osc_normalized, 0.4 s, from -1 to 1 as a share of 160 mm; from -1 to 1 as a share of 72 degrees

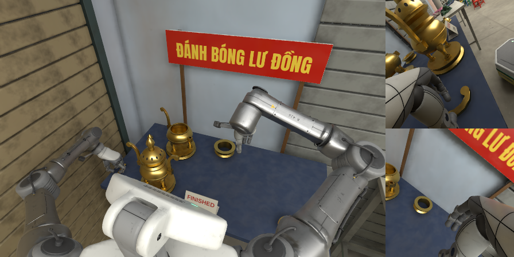R 568 -240 323, 0 0 -100, 94 -34 0, 45, tips 14 20 134, 25 81 135, 7 82 135, -12 82 131. L 690 354 31, -1 0 -100, 7 100 0, 12, tips 16 -31 122, 18 -71 124, 7 -47 80, -11 -43 71. Base. Camera -103 -86 944, 78 3 -62, 2 -100 -3

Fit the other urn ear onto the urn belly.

[0.000, 0.000, 0.000, 0.000, 0.000, 0.000, 0.14, 0.000, 0.000, 0.000, 0.000, 0.000, 0.000, 0.000, 0.000, 0.000, 0.000, 0.000, 0.000, 0.009, 0.000, -0.159, 0.001, -0.004, 0.003, 0.83, 0.002, -0.021, -0.002, -0.003, 0.023, 0.000, 0.000, 0.000, 0.000, 0.000, 0.000, 0.000, 0.000, 0.000, 0.000]
